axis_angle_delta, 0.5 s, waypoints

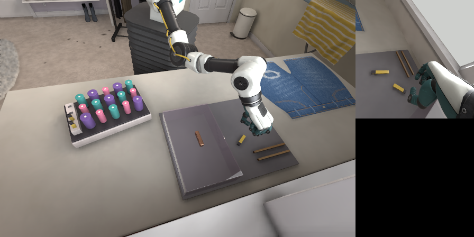R 626 -547 113, 0 0 -100, 96 -26 0, 12, tips 17 28 107, 17 66 108, 7 44 74, -10 40 66, -22 39 60. Base. Camera 467 -972 621, -18 55 -82, 91 40 8

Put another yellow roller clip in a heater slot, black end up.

position: 0.1 0.0 -10.2; rotation: -0.25 -0.53 -0.81 0.6; thumb: 0.0 0.0 0.0; index: 0.0 0.0 0.0; middle: 0.0 0.0 0.0; ring: 0.0 0.0 0.0; little: 0.0 0.0 0.0
base: 0.0 0.0 0.0
